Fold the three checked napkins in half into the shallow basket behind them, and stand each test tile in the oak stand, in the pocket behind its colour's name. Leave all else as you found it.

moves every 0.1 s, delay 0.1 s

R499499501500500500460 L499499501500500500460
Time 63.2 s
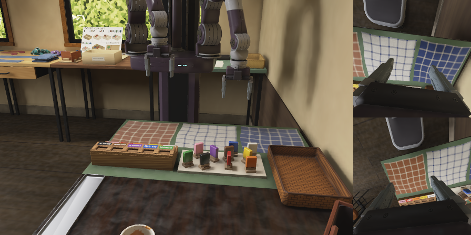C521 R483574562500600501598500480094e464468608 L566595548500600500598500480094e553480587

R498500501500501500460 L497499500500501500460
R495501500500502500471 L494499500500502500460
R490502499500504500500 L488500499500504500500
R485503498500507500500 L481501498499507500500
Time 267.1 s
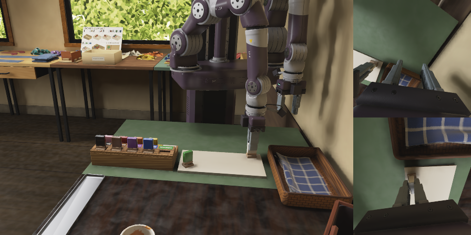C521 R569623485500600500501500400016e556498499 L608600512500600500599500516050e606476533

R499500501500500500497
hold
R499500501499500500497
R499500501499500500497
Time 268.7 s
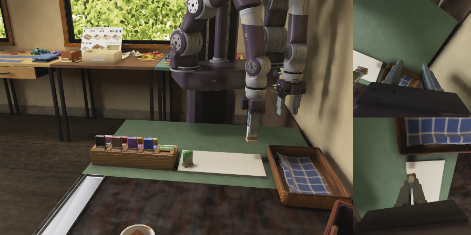C521 R566605485500600499500499400012e550485505 L608600512500600500599500516050e606476533

R458490502500502500505
R455496503500503501500
R454499503500503501500e476494492
R453500503500503501500e475495490 Le500499498
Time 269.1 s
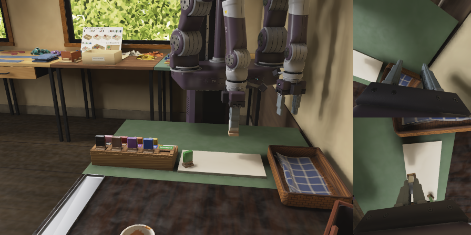C521 R549601486501600500496500400012e538478506 L608600512500600500599500516050e606476533

R453500503500503501500
R453500503500503501500
R454500503500503501500
R453500503500503501500
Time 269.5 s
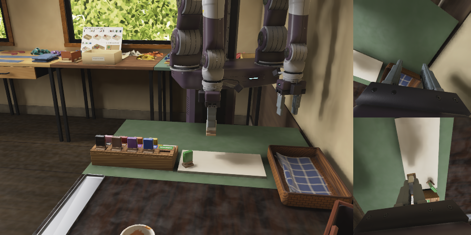C521 R529601487501600500492500400012e526476502 L608600512500600500599500516050e606476532

R453501503500503501500
R453501504500503501500e465502501
R454503503500503501500e465503501
R455505503e465505500
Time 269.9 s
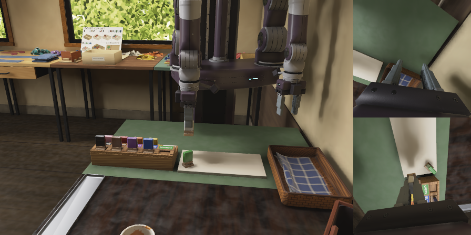C521 R510602488500600500488500401012e512476501 L608600512500600500599500516050e606476532

R462513503500501500500
R471520502500501500500
R482523500500501500500
R491522499
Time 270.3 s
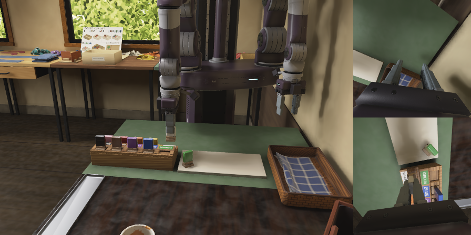C521 R496608489500600500486500401012e498481497 L608600512500600500599500516050e606476533

R497516499
R499510501
R500505502
hold
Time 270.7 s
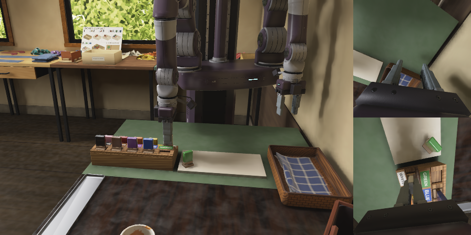C521 R494616489500600500485500401012e495488493 L608600512500600500599500516050e606476533

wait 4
R500500500
R500501500
R500503501
R500505502
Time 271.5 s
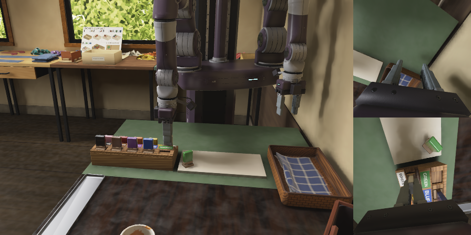C521 R494617489500600500485500401012e494489492 L608600512500600500599500516050e606476533

R500506501
R500507501
R501507501
R501505501
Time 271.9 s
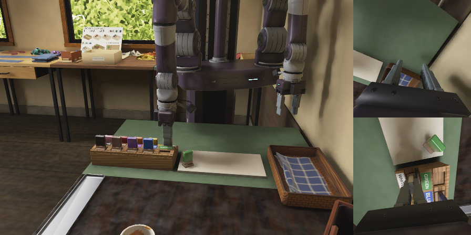C521 R494620489500600500485500401012e494492490 L608600512500600500599500516050e606476533

R500503501
R500502501
hold
hold
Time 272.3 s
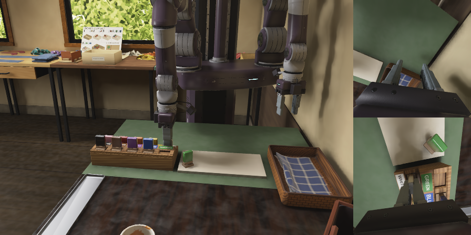C521 R494621489500600500485500401012e493494489 L608600512500600500599500516050e606476533

R500501501500500500510
R500500501
hold
R501498501
